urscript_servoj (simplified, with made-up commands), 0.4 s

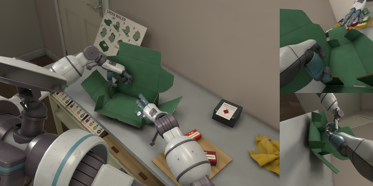R joints 51 64 -29 132 47 -40 -18, 657 -208 105, 66 -1 -75, 34 90 28, 36, tips 75 127 92, 37 177 119, 6 189 126. L joints 78 30 -33 88 83 -74 -34, 807 78 91, 2 -27 -96, -36 90 -26, 27, tips 25 -25 133, 25 -90 135, 8 -55 93. Torso joints 393. Base. Camera -271 -556 1059, 70 34 -63, 45 -89 2
right: servoj([0.8963, 1.1245, -0.5126, 2.3065, 0.8117, -0.6901, -0.3093])
right: rq_move(178)
right: set_thumb([0.075, 0.127, 0.092])
right: set_index([0.037, 0.177, 0.119])
right: set_middle([0.006, 0.189, 0.126])
left: servoj([1.3658, 0.5244, -0.5846, 1.5325, 1.4536, -1.2898, -0.6015])
left: rq_move(197)
left: set_thumb([0.025, -0.025, 0.133])
left: set_index([0.025, -0.090, 0.135])
left: set_middle([0.008, -0.055, 0.093])
set_torso([0.393])
set_base([0.000, 0.000, 0.0000])

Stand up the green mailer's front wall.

right: servoj([0.8950, 1.0584, -0.5720, 2.2112, 0.7884, -0.6434, -0.3733])
right: rq_move(179)
right: set_thumb([0.073, 0.128, 0.092])
right: set_index([0.037, 0.178, 0.119])
right: set_middle([0.006, 0.190, 0.126])
left: servoj([1.3453, 0.5118, -0.5710, 1.4946, 1.4834, -1.2711, -0.6618])
left: rq_move(194)
left: set_thumb([0.019, -0.024, 0.134])
left: set_index([0.025, -0.091, 0.135])
